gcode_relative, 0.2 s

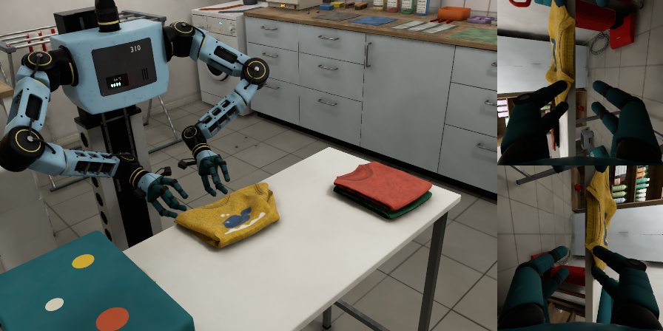R 444 -75 -4, 91 25 -33, 34 0 94, 34, tips 19 -25 131, 19 25 131, -19 25 131, -19 -26 131. L 445 72 -4, 91 -26 -33, -34 0 -94, 35, tips 19 25 131, 19 -26 131, -19 -26 131, -19 26 131. Base. Camera 1433 -609 688, -69 56 -47, 65 75 -6

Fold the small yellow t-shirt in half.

T1 G91 G1 X2.2 Y0.8 Z0.9 A-0.9 B-0.4 C0.0 S36.5
T1 M100 (thumb) 0.0 -2.9 0.3
T1 M100 (index) 0.0 3.2 0.6
T1 M100 (middle) 0.0 2.9 0.0
T1 M100 (ring) 0.0 -3.6 0.5
T2 G91 G1 X2.2 Y0.7 Z-0.2 A-0.9 B-0.4 C0.3 S36.4
T2 M100 (thumb) 0.0 3.0 0.0
T2 M100 (index) 0.0 -3.8 -0.7
T2 M100 (middle) 0.0 -2.6 -0.3
T2 M100 (ring) 0.0 3.0 0.0
